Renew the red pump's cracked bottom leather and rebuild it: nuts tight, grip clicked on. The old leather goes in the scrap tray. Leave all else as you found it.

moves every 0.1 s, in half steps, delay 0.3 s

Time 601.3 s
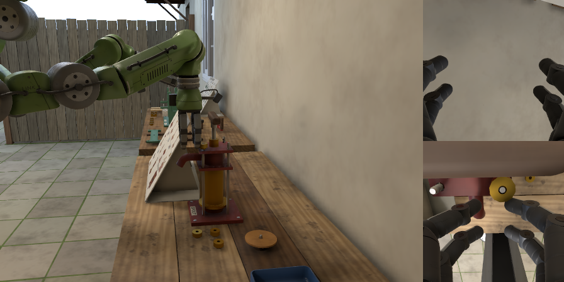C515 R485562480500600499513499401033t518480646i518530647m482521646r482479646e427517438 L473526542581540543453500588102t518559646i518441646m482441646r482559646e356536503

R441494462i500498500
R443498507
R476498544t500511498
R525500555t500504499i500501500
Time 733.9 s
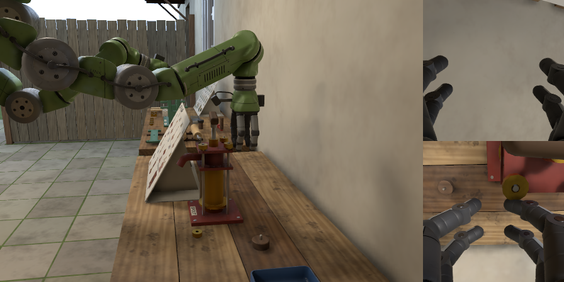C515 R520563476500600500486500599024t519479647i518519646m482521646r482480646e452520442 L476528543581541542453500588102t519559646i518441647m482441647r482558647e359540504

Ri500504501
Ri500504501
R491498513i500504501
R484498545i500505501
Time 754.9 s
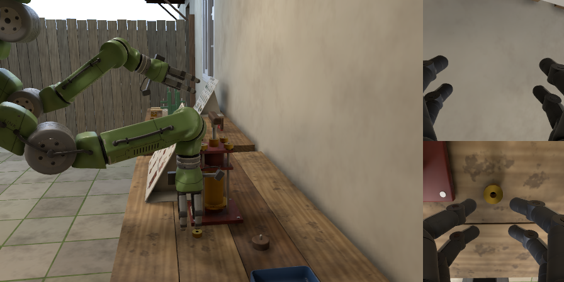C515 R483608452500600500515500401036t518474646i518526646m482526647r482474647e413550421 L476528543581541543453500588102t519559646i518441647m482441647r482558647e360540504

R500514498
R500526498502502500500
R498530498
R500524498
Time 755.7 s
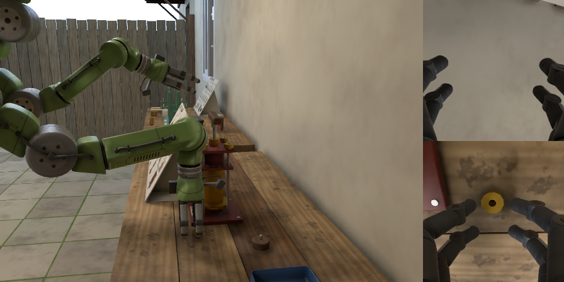C515 R484615452499600500514500401036t518474646i518526646m482526647r482474647e413551421 L476528543581541543453500588102t519559646i518441647m482441647r482558647e360540504

hold
hold
Rt500502500i500498500m500497500r500503500
R498500500t500508500i500492500m500492500r500508500
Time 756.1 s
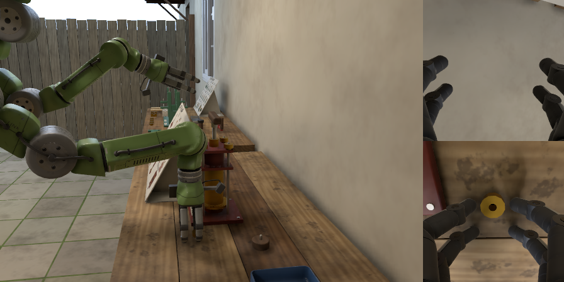C515 R484617452500600500514500401036t518474646i518526646m482526647r482474647e413552421 L476528543581541543453500588102t519559646i518441647m482441647r482558647e360540504

Rt500512500i500489500m500488500r500512500
Rt500511500i500489500m500489500r500511500
Rt500504499i500494498m500493498r500506498
R498500498t500511494i500482492m500485492r500515492
Rt500519490i500471485m500476486r500524486
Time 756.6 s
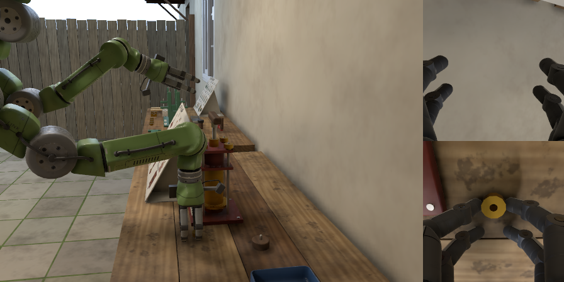C515 R484617452500600500514500401022t518482647i518520647m482516647r482484647e413552421 L476528543581541543453500588102t519559646i518441647m482441647r482558647e360540504

Rt500521490i500470485m500479488r500522488
Rt500523489i500468484m500481490r500519490
R498494500i500469485r500518491
R498474500
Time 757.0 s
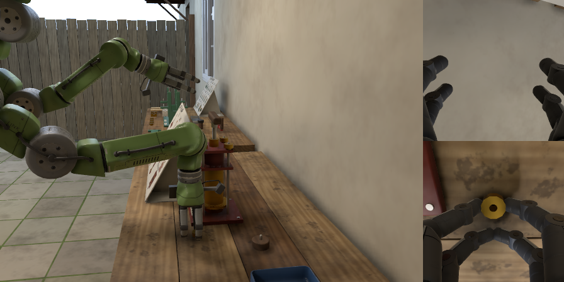C515 R484617452500600500514500401019t518483646i518518646m482505641r482495641e413552421 L477528543581541543453500588102t519559646i518441647m482441647r482558647e360540504

R498448500t500522490
R500420500
R502402500
R504394500
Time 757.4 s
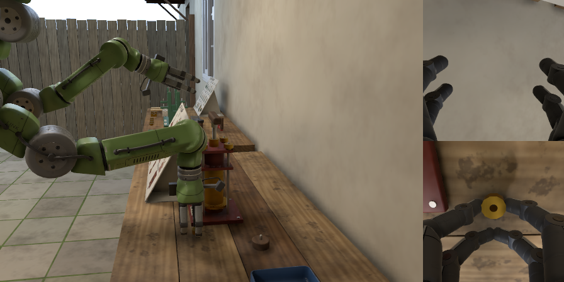C515 R483614452500600500514500401019t518483646i518518646m482505642r482495642e413552421 L477528543581541543453500588102t519559646i518441647m482441647r482558647e360540504

R506394501
R508394501
R508392501
R508390501
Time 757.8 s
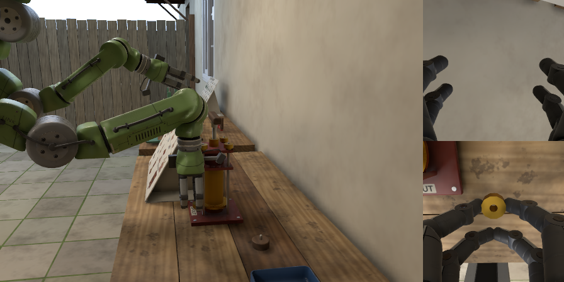C515 R484594452500600501514501401019t518483646i518518646m482505642r482495642e414546421 L476528543581541543453500588102t519559646i518441647m482441647r482558647e360540504

R506392503
R502400520
R498414542
R491446572e513440533 Le502502500
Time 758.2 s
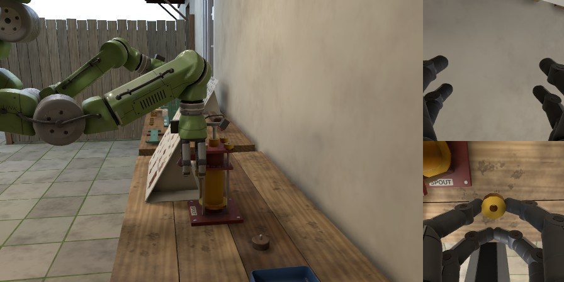C515 R486569452500600501514501401019t518483646i518518646m482505642r482495642e419531423 L477528543581541543453500588102t519559646i518441647m482441647r482558647e360540504

R485476593e510460541 Le502504500
R482494603e512482547
R480500605e512486549 Le504506500
R481500601e511488551
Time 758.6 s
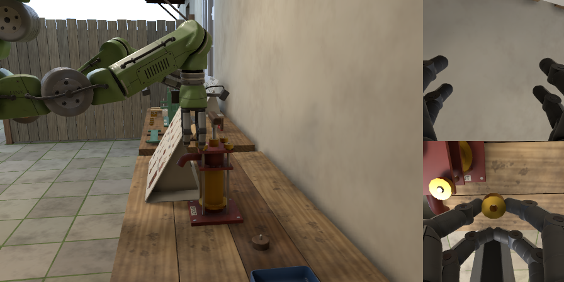C515 R485557466500600500514500401019t518483646i518518646m482505642r482495642e422519430 L476528543581541543453500588102t519559646i518441647m482441647r482558647e360541504

R483500593e512496549 Le500494500
R485502571e512502541
R489498549502500498500e505498529
R494500526
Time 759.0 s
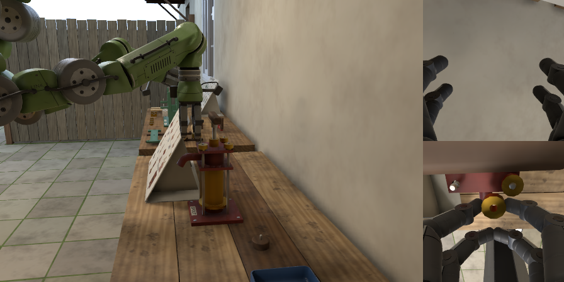C515 R482558484499600499514500401019t518483646i518518646m482505642r482495642e424517438 L477528543581541543453500588102t519559646i518441647m482441647r482558647e360542504

hold
hold
hold
hold
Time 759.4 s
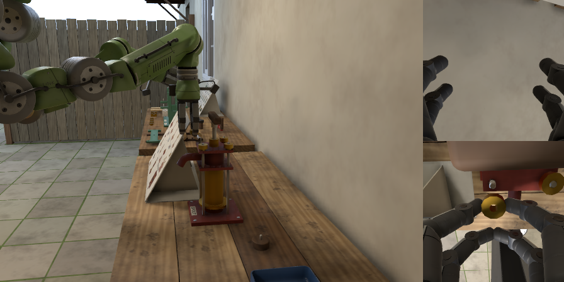C515 R480558494500600500514500401019t518483646i518518646m482505642r482495642e425516444 L476528543581541543453500588102t519559646i518441647m482441647r482558647e360541504

hold
R498498496
hold
hold
hold
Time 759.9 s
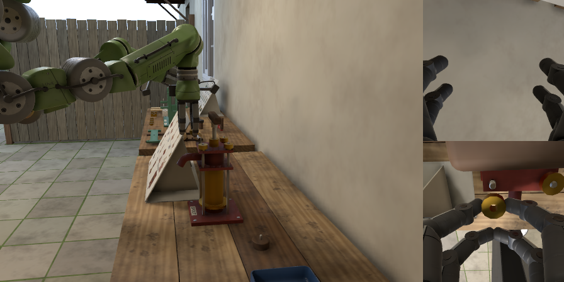C515 R480558494500600500514500401019t518483646i518518646m482505642r482495642e425516444 L476528543581541543453500588102t519559646i518441647m482441647r482558647e360541504

R500500498
R506500501
R508500501
R510500501
R508502501
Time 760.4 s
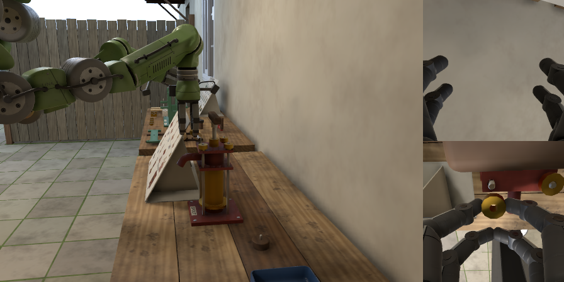C515 R481558494500600500514500401019t518483646i518518646m482505642r482495642e426516444 L476528543581541543453500588102t519559646i518441647m482441647r482558647e360541504

R508502501
R508502501
R508500499
R504502498
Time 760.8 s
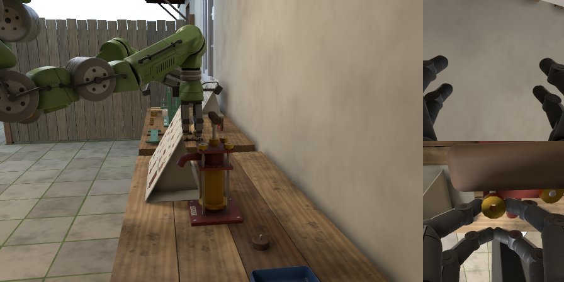C515 R483559494500600500514500401019t518483646i518518646m482505642r482495642e427516445 L476528543581541543453500588102t519559646i518441647m482441647r482558647e360541504

R500504498
R498504498
R498504498
R498504498
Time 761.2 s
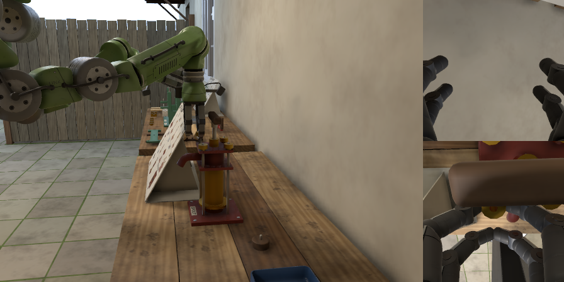C515 R485559495500600500514500401019t518483646i518518646m482505642r482495642e428516446 L476528543581541543453500588102t519559646i518441647m482441647r482558647e360541504

R498504498
R498504498
R498508498
R498510498
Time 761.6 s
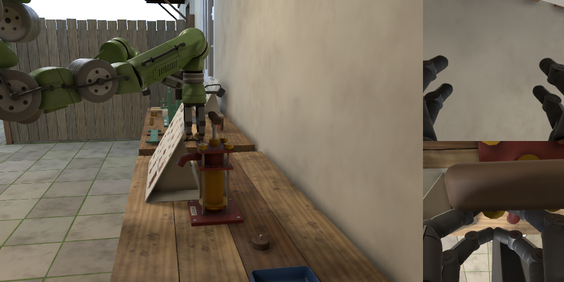C515 R485560495500600500514500401019t518483646i518518646m482505642r482495642e428517445 L476528543581541542453500588102t519559646i518441647m482441647r482558647e360541504

R498510498
R498506498
hold
hold
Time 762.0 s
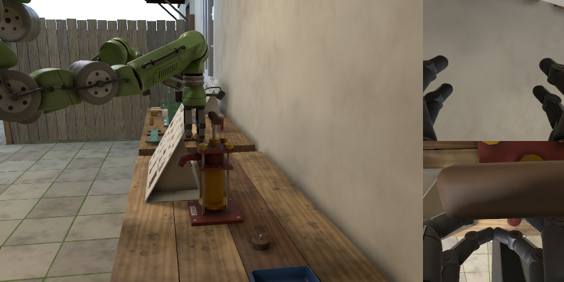C515 R485562495500600500514500401019t518483646i518518646m482505642r482495642e428518445 L476528543581541542453500588102t519559646i518441647m482441647r482558647e360541504

R498498498500508500500t500517493i500476490m500486493r500514493
R498498498500514500500t500506498i500491497m500495498r500505498
R498498498500516500500t500499500i500501500m500501500r500499500
R498500498500510498500i500501500r500499500
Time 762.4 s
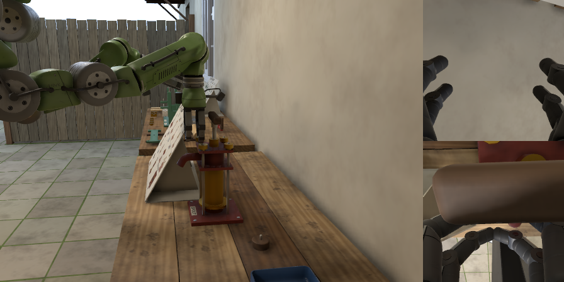C515 R485563495500600500514500401019t518483646i518518646m482505642r482495642e428519445 L476528543581541542453500588102t519559646i518441647m482441647r482558647e360541504

R498500498500500498500t500499500i500502500m500501500r500499500
R497500494500492500500t500499500i500502500m500501500r500498500
R484498480500488500500
R477496468500486500500i500500499
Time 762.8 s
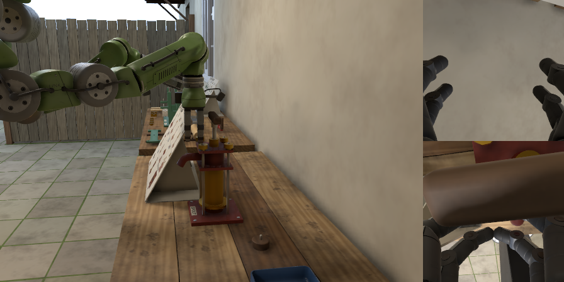C515 R485563495500600500505500400023t518480646i518520646m482507642r482493643e428519445 L476528543581541542453500588102t519559646i518441647m482441647r482558647e360541504

R507496470t500502499i500498500
R544498484t500505498
R541498516t501508497
R512500539t501514496
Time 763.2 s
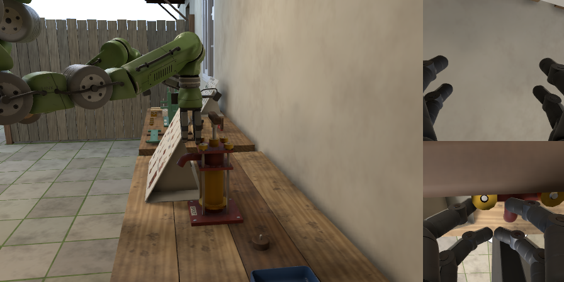C515 R482563491500600501514500401030t518475648i518521646m482508643r482491643e425520443 L477528543581541542453500588102t519559646i518441647m482441647r482558647e360541504

R469500531t501511497
R442498503t500502500i500501500m500507501r500494501
R452496474t500498501i500497499
R486496459m500506501r500495501
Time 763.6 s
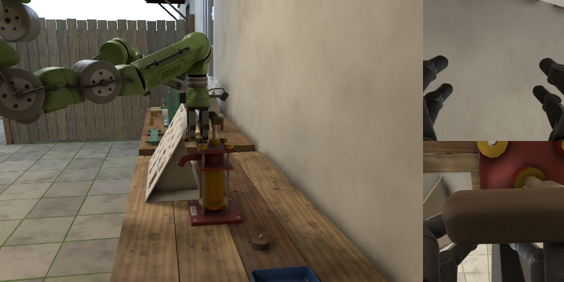C515 R487563496500600500514500401023t519481645i518520646m482508643r482491643e430518446 L477529543581541542453500588102t519559646i518441647m482441647r482558647e360541504

R531498465t500498501m500505502r500496502
R559502487i500500501m500505502r500495502
R550502519i500501500
R518502540t502510498
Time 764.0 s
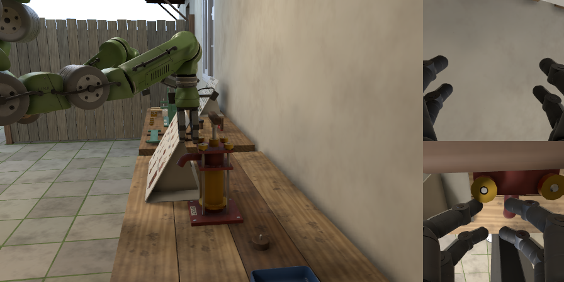C515 R481563491501600501514501401025t519479646i518520646m482514644r482485644e424520442 L476528543581541542453500588102t519559646i518441647m482441647r482558647e360541504

R469500529t501509499
R440496500t500502500m500501501r500499501
R450496471t500499500
R486496459i500495499
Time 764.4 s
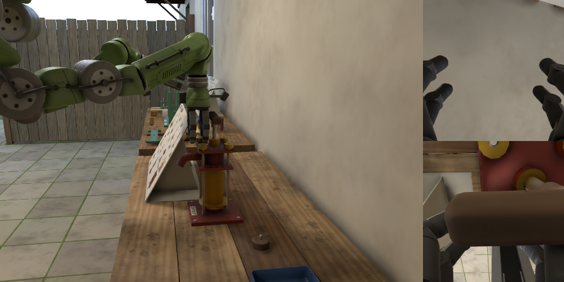C515 R487563496500600500514500401026t519479646i518521646m482519645r482481645e430518446 L477529543581541542453500588102t519559646i518441647m482441647r482558647e360541504

R531498467i500498500m500501500r500499500
R559502487m500501500
R550502519
R518504540t501510498
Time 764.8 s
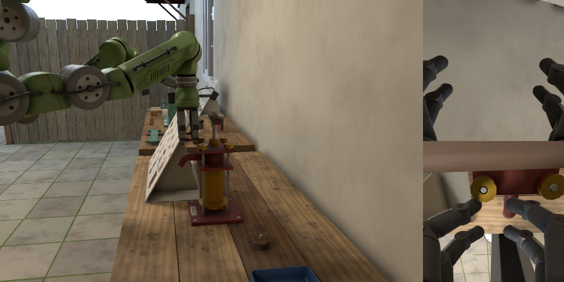C515 R481562491501600501514501401026t519479647i518521646m482520646r482480646e424520442 L475528542581541542453500588102t519559646i518441647m482441647r482558647e360541504

R469502529t501509498
R440496500t500502500
R448494473t500499500
R484494458
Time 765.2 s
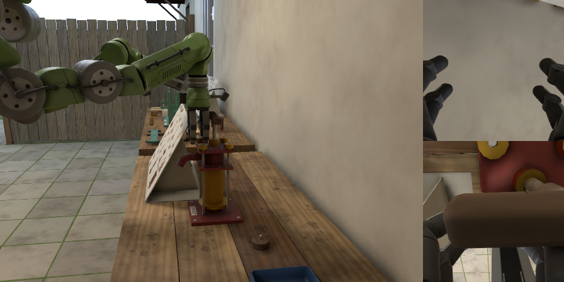C515 R487563496500600500514500401026t518479646i518521646m482520646r482479646e430518446 L477529543581541542453500588102t519559646i518441647m482441647r482558647e360541504

R533498467
R561502488
R550502521
R518504540t502511498
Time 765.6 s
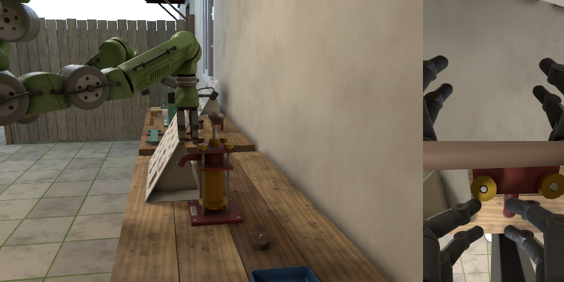C515 R481562491501600501514501401026t519479646i518521647m482520646r482479646e424520442 L475528542581541542453500588102t519559646i518441647m482441647r482558647e360541504

R469502529t501509498
R440496500t500502500
R448494471
R484494458t500498501
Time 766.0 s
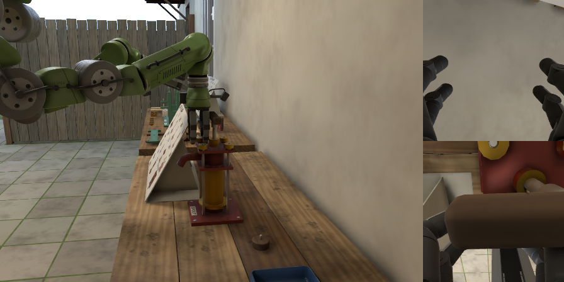C515 R487563496500600500514500401026t519479646i518521647m482520646r482479646e430518446 L477529543581541542453500588102t519559646i518441647m482441647r482558647e360541504

R531498467
R559502487t500499500
R550502521
R518504540t502510498
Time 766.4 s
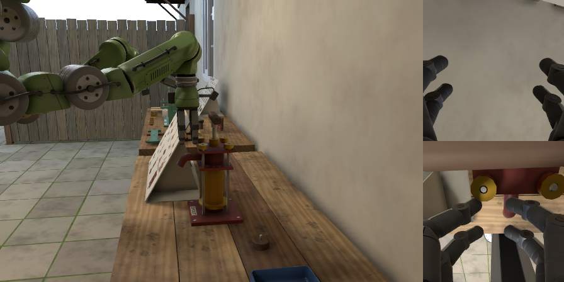C515 R482562491500600501514501401028t518477647i518521647m482520646r482479646e425520442 L475528542581540543453500588102t519559646i518441647m482441647r482558647e360541504

R469502529t501509498
R439496504t500502499
R444494495
R468494497t500498500
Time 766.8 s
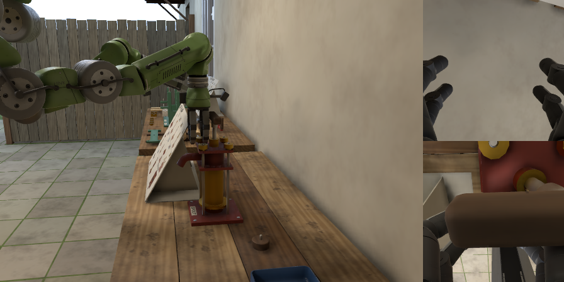C515 R487563496500600500514500401026t519479647i518521647m482520646r482479646e430518446 L477529543581541542453500588102t519559646i518441647m482441647r482558647e360541504

hold
hold
hold
hold
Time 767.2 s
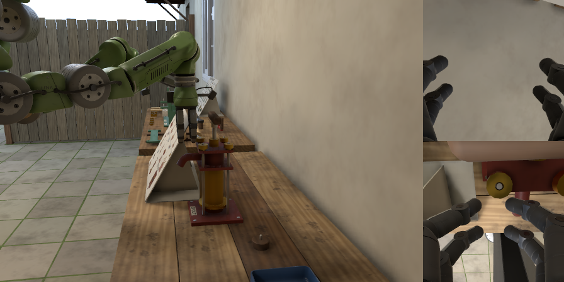C515 R479562496501600500514500401026t519479646i518521647m482520646r482479646e424520445 L475528542581541543453500588102t519559646i518441647m482441647r482558647e360541504

R498498496
hold
R498498498
hold
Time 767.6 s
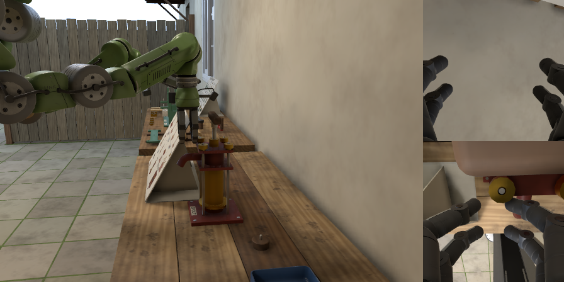C515 R480563496500600500514500401026t519479646i518521647m482520646r482479646e425520445 L477528543581541542453500588102t519559646i518441647m482441647r482558647e360541504

hold
hold
R504498476
R512498457
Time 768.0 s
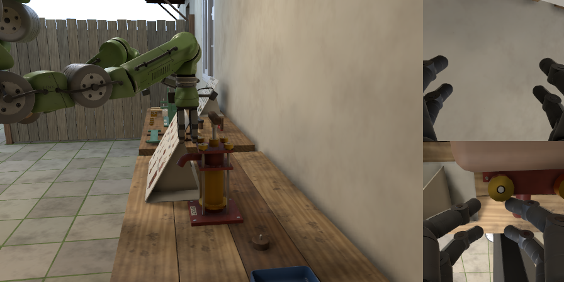C515 R480563496500600500514500401026t519479646i518521647m482520646r482479646e425520445 L476528543581541543453500588102t519559646i518441647m482441647r482558647e360541504

R536498461
R554498485
R545498516t500506499
R512502539t501513498
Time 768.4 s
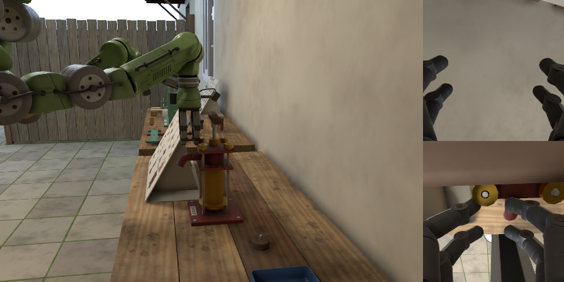C515 R482563491500600501514501401028t519476647i518521647m482520646r482479646e425520443 L476528543581541542453500588102t519559646i518441647m482441647r482558647e360541504

R467500531t500510498
R442498503t500502500
R452496474t500498500
R486496459
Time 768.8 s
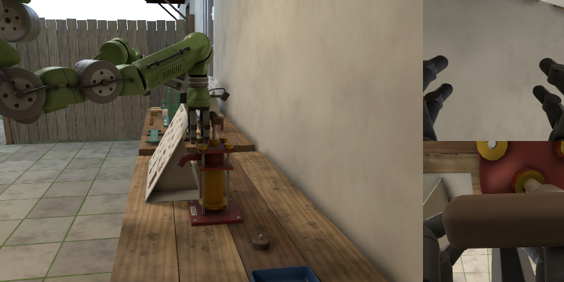C515 R487563496500600500514500401025t518480646i518521647m482520646r482479646e430518446 L477529543581541542453500588102t519559646i518441647m482441647r482558647e360541504

R531498465
R559502487
R550502519t501504500
R516504540t502511498
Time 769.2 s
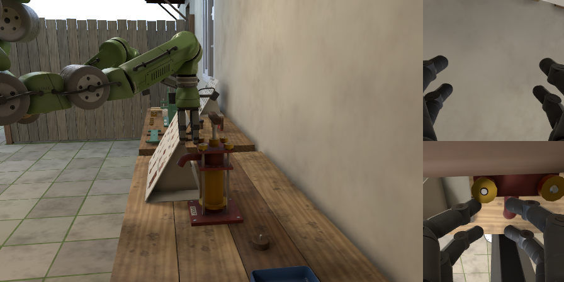C515 R482563491500600501514501401029t518476647i518521647m482520646r482479646e426520442 L475528542581541543453500588102t519559646i518441647m482441647r482558647e360541504

R469500529t501509498
R440496500t500502500
R450494473t500499500
R484496458
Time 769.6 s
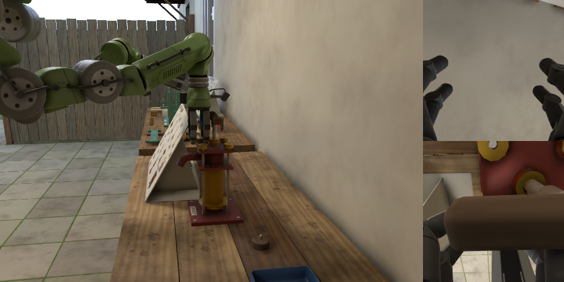C515 R487563496500600500514500401026t519480646i518522647m482520646r482479646e429518447 L478529543581541542453500588102t519559646i518441647m482441647r482558647e360541504

R533498465
R559502487
R550502521498500500500
R518504540t501511498
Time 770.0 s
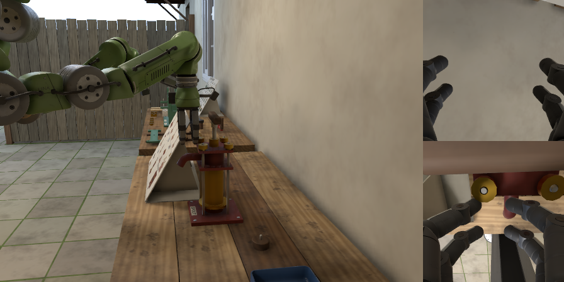C515 R481562491501600501514501401027t519478647i518521647m482520646r482479646e424520442 L475528542581541542453500588102t519559646i518441647m482441647r482558647e360541504

R469502529t500509498
R440496500t500502500
R450494471t500499500
R486494459t500498501
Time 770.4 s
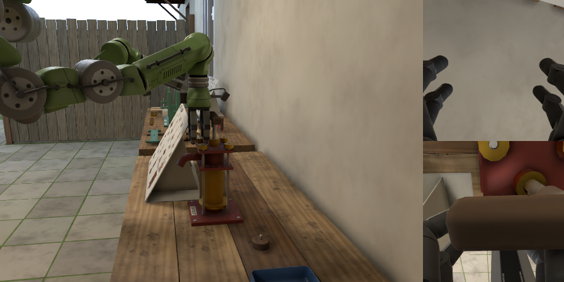C515 R487564496500600499514500401026t518480646i518522647m482520646r482479646e429518447 L478529543581541542453500588102t519559646i518441647m482441647r482558647e360541504

R531498467
R559502489
R550502521
R518504540t502511497
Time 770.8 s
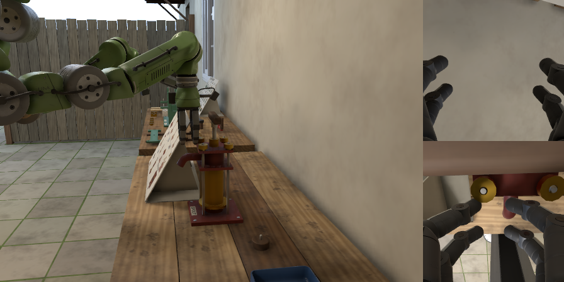C515 R482562491500600501514501401029t518476647i518521647m482520646r482479646e426520442 L475528542581541543453500588102t519559646i518441647m482441647r482558647e360541504

R469502529t501509497
R440496500t500502499
R448494471t500499501
R484494458t500498501
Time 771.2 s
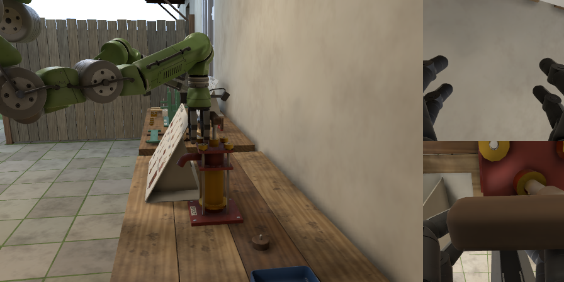C515 R488563496499600500514500401025t519480646i518521647m482520646r482479646e430517447 L477529543581541542453500588102t519559646i518441647m482441647r482558647e360541504

R533498467
R561502488
R550502519
R518504540t502511498
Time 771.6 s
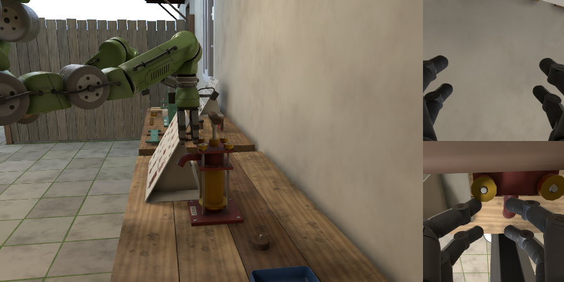C515 R481562491501600501514500401027t518478647i518521647m482520646r482479646e424520442 L475528542581541542453500588102t519559646i518441647m482441647r482558647e360541504

R469502529t501509498
R440496500t500502499
R448494471t500499500i500499500
R484494458i500496499
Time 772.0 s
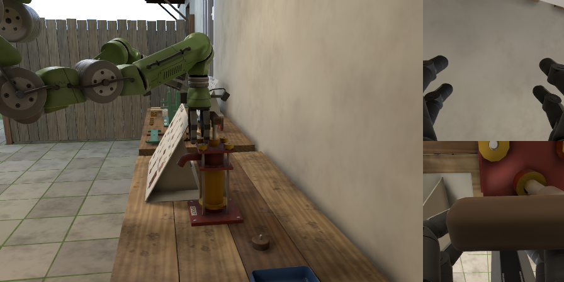C515 R488563496499600500514500401025t519479647i518521647m482520646r482479646e430517447 L477529543581541542453500588102t519559646i518441647m482441647r482558647e360541504

R533498467
R561502488
R550504519
R516506540t501511498
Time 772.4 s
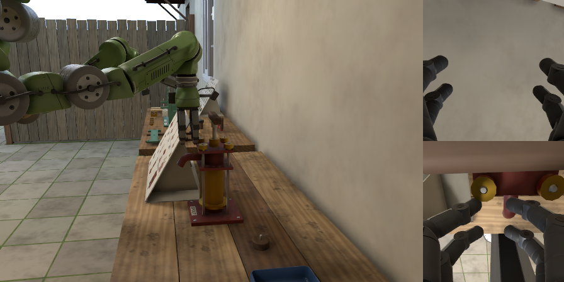C515 R481562491501600501514501401027t519478647i518521647m482520646r482479646e424520442 L475528542581541542453500588102t519559646i518441647m482441647r482558647e360541504

R469502529t500509498
R439494504t500502500
R444494493t500499500
R468494497i500495499
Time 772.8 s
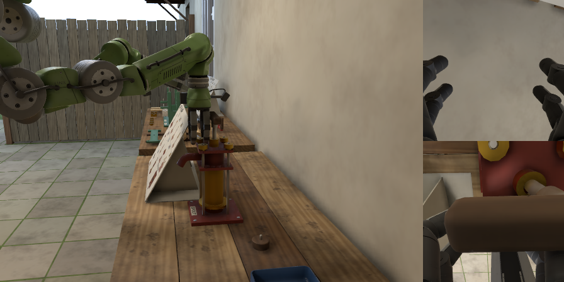C515 R488564496499600500514500401026t519479646i518521646m482520646r482479646e430518447 L477529543581541542453500588102t519559646i518441647m482441647r482558647e360541504

hold
Ri500499500
hold
R502500498
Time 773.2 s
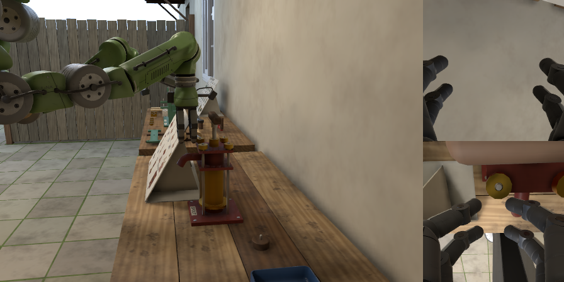C515 R479562496501600500514500401025t519479646i518521646m482520646r482479646e425520445 L475528542581541543453500588102t519559646i518441647m482441647r482558647e360541504

hold
hold
hold
hold
